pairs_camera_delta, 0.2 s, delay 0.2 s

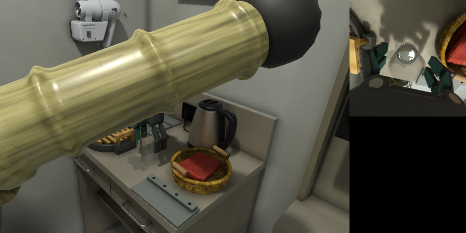R -86 91 873, -5 91 41, 69 33 -64, 95. Base. Camera 528, 5 -91 -42

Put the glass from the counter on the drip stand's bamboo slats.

position x=-1 y=+0 z=-1 grip=-35 | base forward=+0 left=+0 turn_left=+0.0
